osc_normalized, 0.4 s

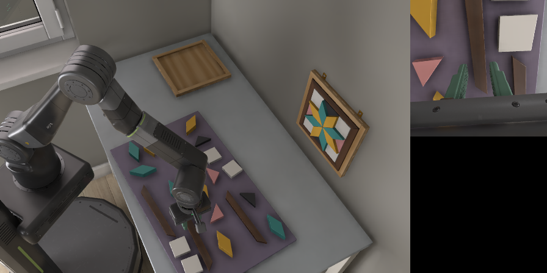R 151 -528 49, 0 0 -100, -83 55 0, 32. Base. Camera -277 -827 1169, 52 30 -80, 50 -87 0

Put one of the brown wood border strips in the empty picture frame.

[-0.019, -0.018, -0.109, 0.000, 0.000, 0.000, 0.43, 0.000, 0.000, 0.000]
